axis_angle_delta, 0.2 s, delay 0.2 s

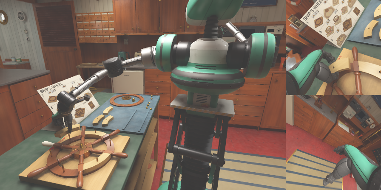R 595 14 471, 0 0 -100, 100 0 0, 96, tips 15 -12 123, 21 106 124, 4 106 125, -13 107 122, -28 104 102. L -357 607 107, 1 0 -100, -32 -95 0, 29, tips 15 -24 124, 24 -68 126, 7 -68 126, -10 -42 56, -22 -41 51. Base. Camera -876 -69 558, 85 40 -34, 42 -91 -2

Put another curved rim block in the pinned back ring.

right position: 0.0 0.0 0.0
left position: 0.1 -0.1 -0.6; rotation: 0.81 0.02 0.58 0.9; gripper: 1.5; thumb: 0.2 -1.9 -0.5; index: -0.1 0.9 -0.2; middle: -0.1 1.0 -0.3; ring: 0.0 0.1 0.0; little: 0.1 0.1 0.1
base: 0.0 0.0 0.0
